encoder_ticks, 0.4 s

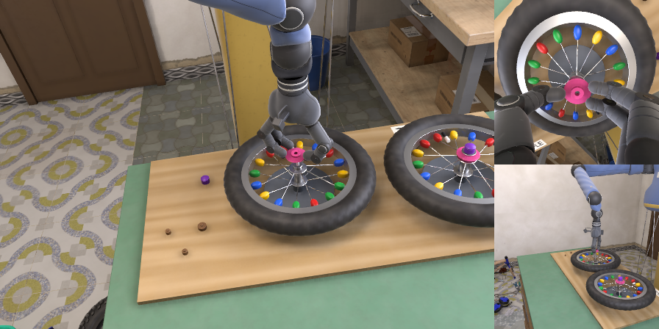R joints 87 30 -116 109 -65 -12 -58, 647 -113 136, 0 0 -100, -70 -71 0, 34, tips 0 -29 158, 15 28 160, -15 26 159. Torso joints 879. Camera 1360 -312 789, -74 9 -67, 22 97 -11
3038,2393,729,3290,1314,1917,1385,34,0,-29,158,15,28,160,-15,26,159,879

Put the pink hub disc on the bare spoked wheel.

3035,2390,730,3287,1316,1917,1385,19,0,-27,157,15,26,159,-15,25,159,879
